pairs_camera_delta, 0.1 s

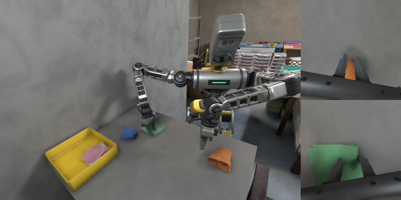R 11 204 965, 23 88 42, -52 48 -71, 40. L 245 214 692, -7 90 42, 32 -38 87, 20. Base. Camera 637, -8 -89 -45

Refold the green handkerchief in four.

R: position x=+1 y=+1 z=+1 rotation rx=-0.5 ry=-0.1 rz=+0.2 | L: position x=+0 y=+0 z=+0 | base forward=+0 left=+0 turn_left=+0.0
